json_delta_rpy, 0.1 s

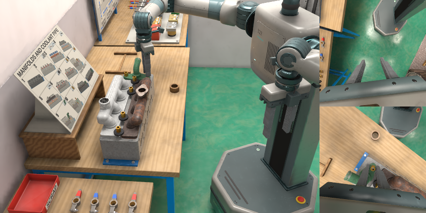R 553 -309 147, 0 0 -100, 0 100 0, 25. L 354 403 289, 0 0 -100, -100 2 0, 58. Base. Camera 912 1019 970, -24 -76 -60, -94 33 -4

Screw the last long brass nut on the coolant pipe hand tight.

{"right": {"position": {"x": 0.2, "y": -0.1, "z": -0.4}, "rotation": {"roll": 0.0, "pitch": 0.0, "yaw": 9.2}}}
